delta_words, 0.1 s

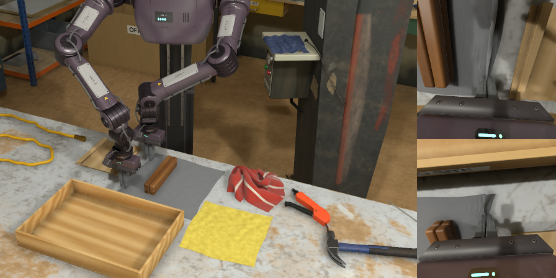R -257 1100 1462, 0 100 1, -93 0 36, 2. L -186 1100 1638, 0 100 0, -93 0 37, 2. Base. Camera 1114, 2 53 85, 100 -3 0

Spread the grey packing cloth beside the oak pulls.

R right 1 down 1 near 1 tipaway 0 open 1 L right 2 down 2 tipaway 0 close 2 B500500500
